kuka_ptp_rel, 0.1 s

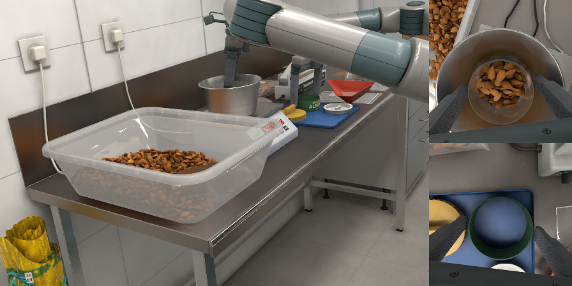R joints 98 13 -97 60 -86 84 -139, 784 -82 41, 12 2 -99, 9 -100 -1, 120. L joints 119 41 -110 85 -80 91 -95, 695 340 176, 15 15 -98, 70 -71 0, 114. Torso joints 585. Base. Camera -396 1210 508, 76 -56 -33, -61 -78 -10

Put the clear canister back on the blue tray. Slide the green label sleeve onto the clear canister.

R: PTP_REL {A1 -0.03, A2 -0.07, A3 0.00, A4 -0.16, A5 0.00, A6 0.00, A7 -0.09}
